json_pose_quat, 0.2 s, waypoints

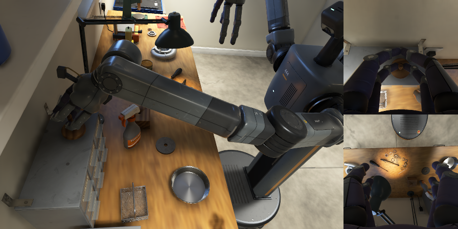R 426 -155 436, 0 0 -100, 0 100 0, 151, tips 22 -87 176, 22 87 176, -22 87 176, -22 -87 176. L 961 224 319, 67 -1 -75, -2 -100 0, 0, tips 22 8 175, 22 -9 175, -22 -14 176, -22 15 176. Camera 738 664 811, -14 -67 -73, -99 8 11
{"right": {"position": [0.426, -0.155, 0.436], "rotation": [0.001, 0.001, 1.000, 0.000], "gripper": 0.151, "thumb": [0.022, -0.087, 0.176], "index": [0.022, 0.087, 0.176], "middle": [-0.022, 0.087, 0.176], "ring": [-0.022, -0.087, 0.176]}, "left": {"position": [0.961, 0.224, 0.319], "rotation": [0.002, 0.934, -0.008, 0.356], "gripper": 0.000, "thumb": [0.022, 0.008, 0.175], "index": [0.022, -0.009, 0.175], "middle": [-0.022, -0.014, 0.176], "ring": [-0.022, 0.015, 0.176]}}

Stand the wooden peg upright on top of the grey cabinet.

{"right": {"position": [0.426, -0.154, 0.436]}, "left": {"position": [0.961, 0.224, 0.312], "thumb": [0.022, 0.005, 0.174], "index": [0.022, -0.005, 0.174], "middle": [-0.022, -0.007, 0.174], "ring": [-0.022, 0.008, 0.174]}}
